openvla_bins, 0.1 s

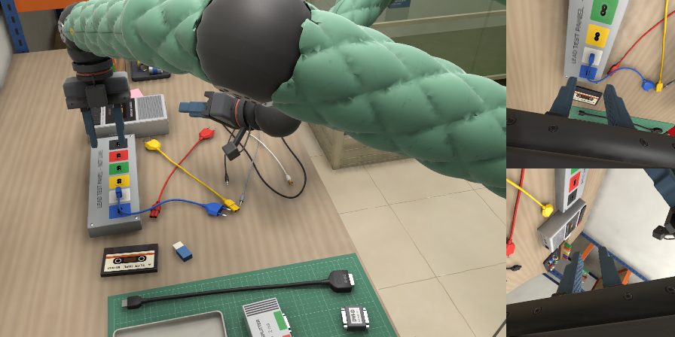R -128 -120 1059, -84 -9 53, -51 -18 -84, 24. L -277 -57 988, 6 90 44, 98 -14 16, 40. Camera 727, -1 -78 -62

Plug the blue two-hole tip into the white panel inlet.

done
